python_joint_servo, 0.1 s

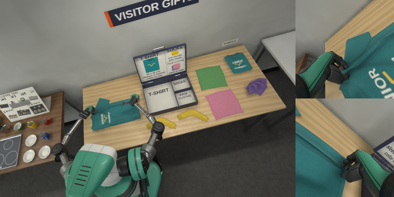R joints 69 37 -63 73 44 -59 37, 677 -213 816, 1 0 -100, 100 0 1, 11, tips 15 32 125, 21 59 126, 4 57 125, -13 53 122, -28 58 109. L joints 81 40 -84 75 -128 52 -133, 674 207 816, 1 0 -100, -100 -1 -1, 14, tips 15 -32 124, 21 -60 125, 4 -60 125, -13 -56 122, -28 -58 110. Torso joints 220. Base. Camera -131 -415 2270, 48 4 -87, -20 -97 -16
right.servo_j([1.202, 0.638, -1.107, 1.278, 0.762, -1.028, 0.653])
right.gripper.move(0.011)
right.move_thumb(0.015, 0.032, 0.125)
right.move_index(0.021, 0.059, 0.126)
right.move_middle(0.004, 0.057, 0.125)
right.move_ring(-0.013, 0.053, 0.122)
right.move_little(-0.028, 0.058, 0.109)
left.servo_j([1.422, 0.691, -1.474, 1.302, -2.233, 0.912, -2.324])
left.gripper.move(0.014)
left.move_thumb(0.015, -0.032, 0.124)
left.move_index(0.021, -0.060, 0.125)
left.move_middle(0.004, -0.060, 0.125)
left.move_ring(-0.013, -0.056, 0.122)
left.move_little(-0.028, -0.058, 0.110)
torso.move(0.220)
base.move(0.000, 0.000, 0.000)

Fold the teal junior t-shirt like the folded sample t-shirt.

right.servo_j([1.196, 0.645, -1.107, 1.290, 0.759, -1.030, 0.659])
right.gripper.move(0.000)
right.move_thumb(0.015, 0.038, 0.125)
right.move_index(0.021, 0.053, 0.126)
right.move_middle(0.004, 0.052, 0.125)
right.move_ring(-0.013, 0.047, 0.122)
right.move_little(-0.028, 0.053, 0.109)
left.servo_j([1.419, 0.698, -1.475, 1.317, -2.239, 0.915, -2.314])
left.gripper.move(0.006)
left.move_thumb(0.015, -0.036, 0.124)
left.move_index(0.021, -0.055, 0.125)
left.move_middle(0.004, -0.056, 0.125)
left.move_ring(-0.013, -0.050, 0.122)
left.move_little(-0.028, -0.052, 0.110)
